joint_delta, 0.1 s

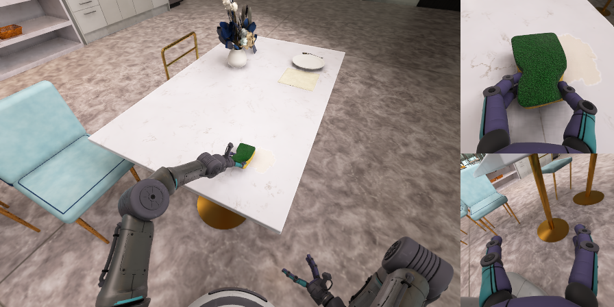R joints 98 42 -9 135 -72 86 67, 236 -180 630, 78 55 -30, 50 -83 -23, 83, tips 0 -50 96, 8 49 97, -8 49 97. L joints 107 12 45 64 125 8 -88, 545 31 739, 67 -48 -57, -58 -81 0, 40, tips 0 30 96, 8 -21 97, -8 -20 97. Torso joints 89. Camera 57 8 1326, 66 7 -75, 10 -99 0

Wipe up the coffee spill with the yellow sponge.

R501500500500501499501500 L437538605432489570400468t500480497i500513497m500512497
